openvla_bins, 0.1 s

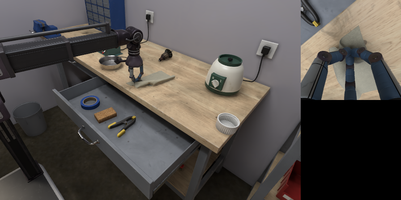R -88 -117 1039, -3 79 61, 31 -57 76, 0, tips 0 -7 146, 4 5 146, -9 3 147. Camera 727, 3 -79 -61

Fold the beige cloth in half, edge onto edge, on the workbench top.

126 127 129 128 131 130 53 128 128 128 128 128 128 128 128 128
